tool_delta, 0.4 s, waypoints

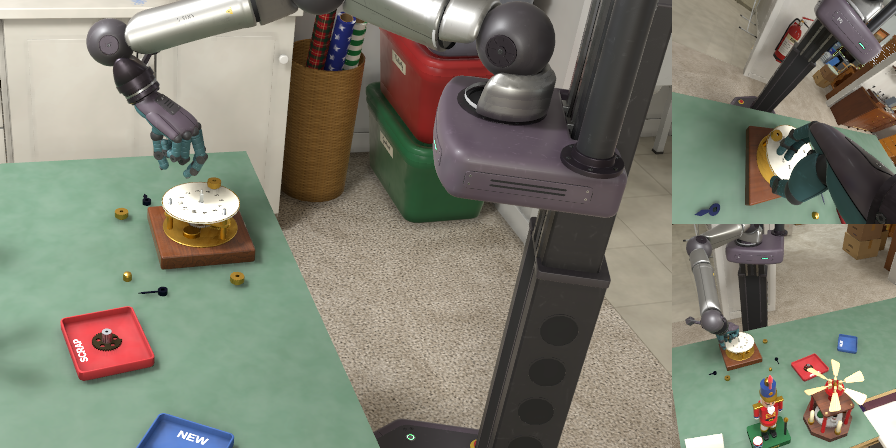R -183 860 1491, 0 100 -1, 96 0 -26, 30, tips 15 24 124, 24 69 125, 6 69 125, -10 40 66, -21 39 60. Base. Camera 977, 6 54 84, 99 -11 0

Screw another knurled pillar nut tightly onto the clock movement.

R487459517499501404499t500500500i500500500m500500500r500500499l500500500
